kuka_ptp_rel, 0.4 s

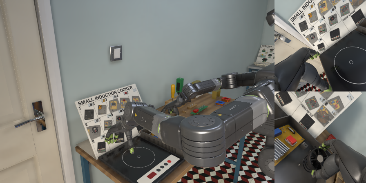R joints 74 16 -87 89 39 -70 67, 529 35 69, -1 0 -100, 97 24 -1, 69, tips 15 7 124, 24 90 125, 6 91 125, -10 43 56, -22 42 51. L joints 54 87 -60 104 72 -47 24, 454 471 134, 0 0 -100, -100 -1 0, 96, tips 15 12 123, 21 -106 124, 4 -106 125, -13 -107 122, -28 -104 102. Torso joints 286. Base. Camera -135 940 627, 69 -65 -32, -69 -72 -2

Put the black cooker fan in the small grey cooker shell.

R: PTP_REL {A1 -1.23, A2 -0.22, A3 -0.38, A4 -0.99, A5 -1.19, A6 1.29, A7 0.00}
R: GRIP(54.0)
L: PTP_REL {A1 -0.01, A2 -0.01, A3 0.00, A4 -0.11, A5 0.10, A6 0.04, A7 -0.12}
